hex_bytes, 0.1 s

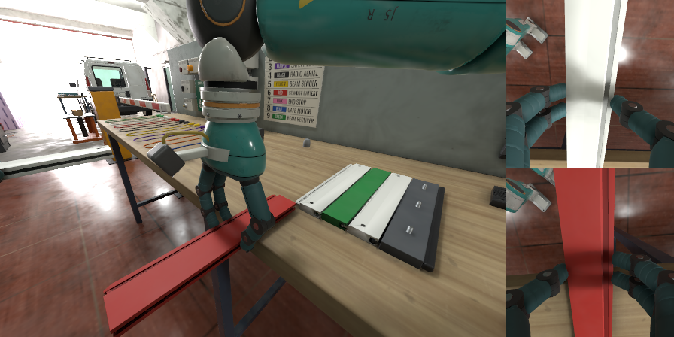R -27 176 195, -3 100 -1, -69 -1 72, 42, tips 0 -30 145, 12 30 146, -12 30 145. L -340 89 208, 1 100 0, -69 0 72, 42, tips 0 30 145, 12 -29 146, -12 -30 146. Base. Head 0 24. Camera 1054, 0 41 91, 100 0 0

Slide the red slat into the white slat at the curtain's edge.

7C0808800800800800C86800800800800800800800800800800800800800800800C81800800800800800800800800800800800800800800
